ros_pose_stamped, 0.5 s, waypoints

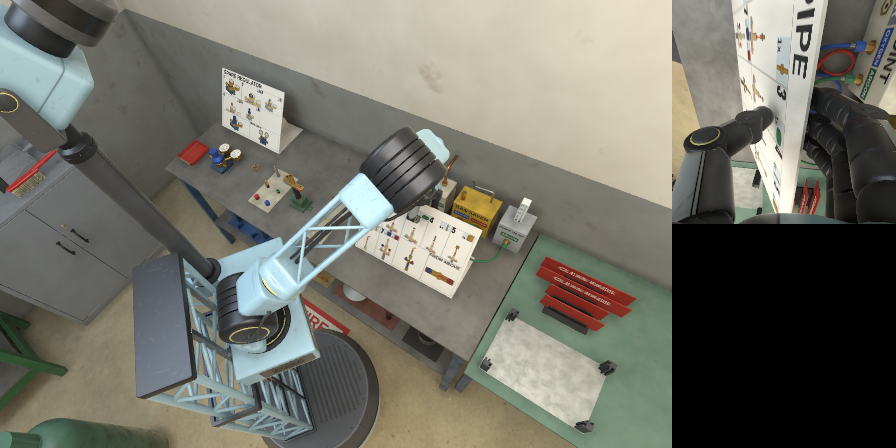R 635 245 229, -5 -4 -100, 81 58 -6, 20, tips 0 -24 175, 30 22 178, 0 19 178, -30 21 178. Base. Camera 278 -404 1344, 6 55 -84, 94 -32 -15
pose: {position: {x: 0.6346, y: 0.2449, z: 0.2290}, orientation: {x: -0.456, y: -0.889, z: 0.028, w: 0.012}}
gripper: {position: 0.0199}
thumb: {thumb_x: 0.0000, thumb_y: -0.0244, thumb_z: 0.1753}
index: {index_x: 0.0303, index_y: 0.0215, index_z: 0.1777}
middle: {middle_x: 0.0000, middle_y: 0.0188, middle_z: 0.1780}
ring: {ring_x: -0.0303, ring_y: 0.0211, ring_z: 0.1778}
base: {forward: 0.0000, left: 0.0000, turn_left: 0.000}

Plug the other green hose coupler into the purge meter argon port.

pose: {position: {x: 0.6346, y: 0.2449, z: 0.2290}, orientation: {x: -0.452, y: -0.891, z: 0.028, w: 0.012}}
gripper: {position: 0.0078}
thumb: {thumb_x: 0.0000, thumb_y: -0.0227, thumb_z: 0.1754}
index: {index_x: 0.0303, index_y: 0.0140, index_z: 0.1777}
middle: {middle_x: 0.0000, middle_y: 0.0094, middle_z: 0.1781}
ring: {ring_x: -0.0303, ring_y: 0.0136, ring_z: 0.1778}
base: {forward: 0.0000, left: 0.0000, turn_left: -0.001}
